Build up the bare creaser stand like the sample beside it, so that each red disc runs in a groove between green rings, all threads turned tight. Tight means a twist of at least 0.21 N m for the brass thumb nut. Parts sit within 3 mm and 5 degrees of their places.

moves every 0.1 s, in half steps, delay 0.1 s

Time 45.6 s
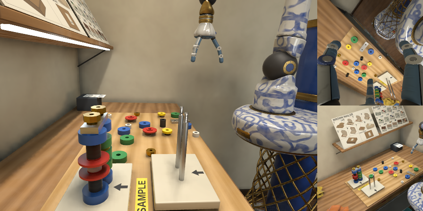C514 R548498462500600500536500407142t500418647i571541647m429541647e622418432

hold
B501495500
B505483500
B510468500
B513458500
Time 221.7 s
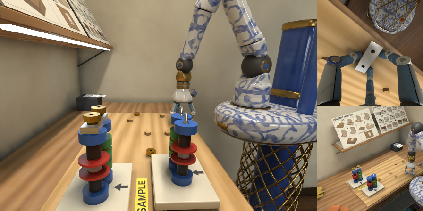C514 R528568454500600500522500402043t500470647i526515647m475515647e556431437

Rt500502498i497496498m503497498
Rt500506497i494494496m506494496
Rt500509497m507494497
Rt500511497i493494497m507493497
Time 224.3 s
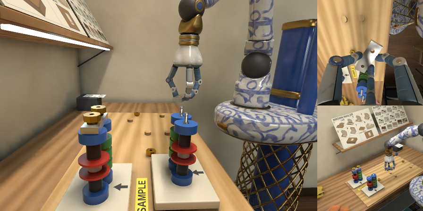C514 R522525390500600500590500457031t500471647i517512645m483512645e583422426

R491456397499462499500
R489466395499460499500i496495498m504496498e483522446
R489476395499460501500
R491488394499462501500
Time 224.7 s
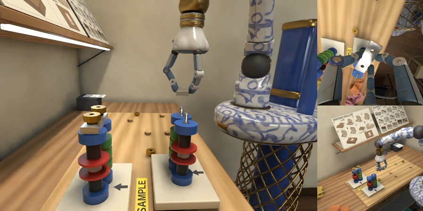C514 R520517368500600501599500485031t500471647i517512645m483512644e580425417

R490498402499466499500
R490510425499474499500
R495518452499484501500
R497516477
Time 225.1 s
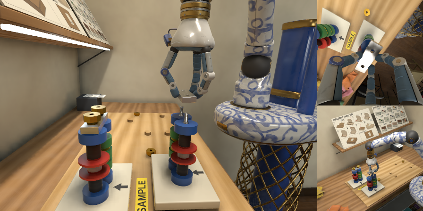C514 R518517349501600501600499508031t500471647i516512645m484513644e574432405

R500510494
hold
Rm503494498
hold
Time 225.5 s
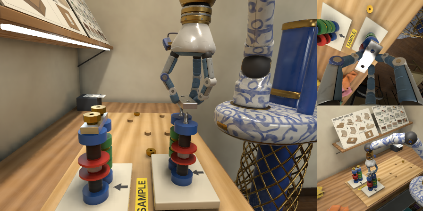C514 R518519348500600500600500509031t500471647i516512645m484513644e573434403

hold
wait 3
R500506497
R499514496
R499518496
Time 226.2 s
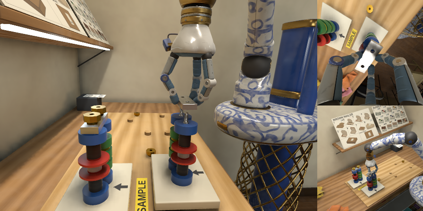C514 R518520347500600500600500509030t500471647i516512645m484513644e573434403

R499516499
R500510500
hold
hold
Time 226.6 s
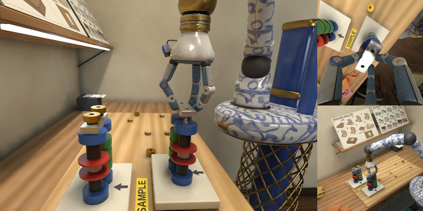C514 R518523347500600500600500509030t500471647i516512645m484513644e572435402

hold
R501508501
R501518501
R500520500m502493498
R500518500m503495498
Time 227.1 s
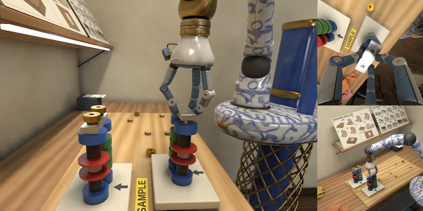C514 R518526347500600500600500509030t500471647i516512645m484512644e572435401

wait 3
R500500500
hold
R500502500
hold
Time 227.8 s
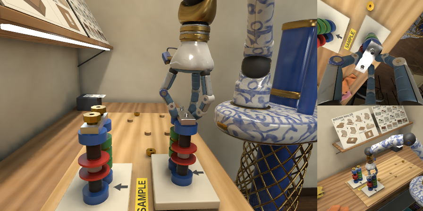C514 R518527347500600500600500509030t500471647i516512645m484513644e572436401

hold
Ri497495498
Rt500506498i501497499m499497500
Rt500499499i508502501m491502501
Rt500494500i513504502m486505502
R500500500t500494500i514505502m486505502
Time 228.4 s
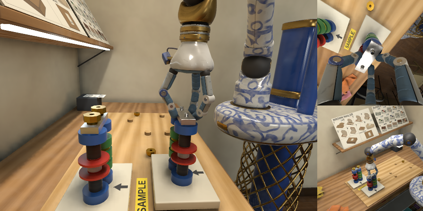C514 R518528347500600500600500509036t500470646i519514645m480514645e572436401

Rt500495500i511504501m490504501
Rt500498500i504502501m496501501
Ri501500500m499500500
hold
Rm501500500
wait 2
R499482501t500505500i496498500m504498500
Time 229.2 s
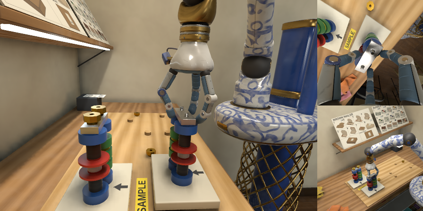C514 R518528347500600500600500509055t500464647i531517646m469518646e572436401

R497466508
R489460537500506500500t500505500i496498500m504497500e511482523
R479466566500514500500t500505500i496498500m504498500e511476534
R470480589500518500500i496498500m504498500e507474544
